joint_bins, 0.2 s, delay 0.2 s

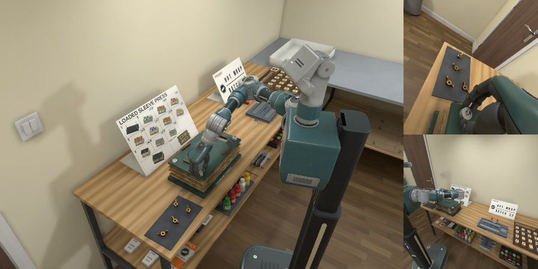R joints 73 51 -87 128 -120 55 -153, 421 -19 134, -1 0 -100, 58 82 -1, 18, tips 15 29 125, 24 62 126, 6 61 125, -10 43 56, -22 42 51. Torso joints 708. Base. Camera 176 882 1062, 20 -76 -61, -97 -25 0

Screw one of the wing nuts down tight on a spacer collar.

131 124 132 129 126 136 142 70 128 128 128 128 129 128 128 129 128 129 126 132 128 127 130 128 128 128 128
